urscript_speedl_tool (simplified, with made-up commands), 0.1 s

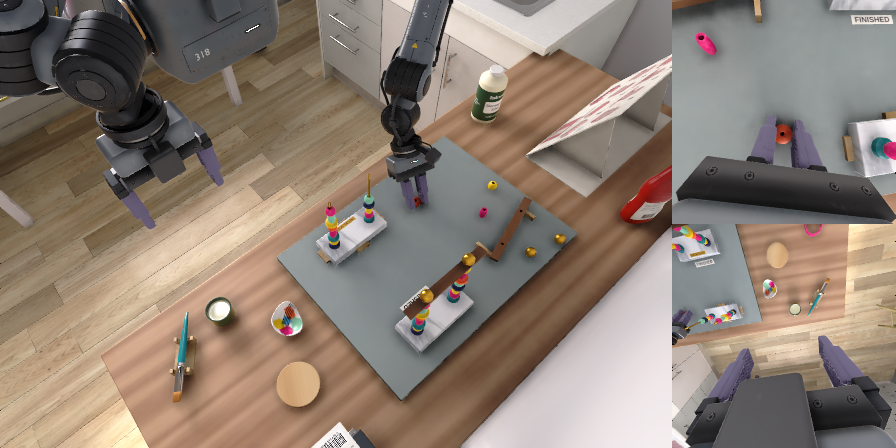R -234 462 350, 0 100 0, -77 0 -64, 94. L 142 861 611, 20 87 -45, -91 0 -41, 24. Base. Camera 894, -5 84 54, 100 6 0

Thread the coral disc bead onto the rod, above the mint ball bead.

right: speedl(in_tool([0.000, 0.000, 0.000, 0.00, 0.00, 0.00]), a=5)
right: rq_move(0)
left: speedl(in_tool([0.020, 0.000, -0.035, 0.00, 0.00, 0.00]), a=5)
left: rq_move(194)
set_base([0.000, 0.000, 0.00])
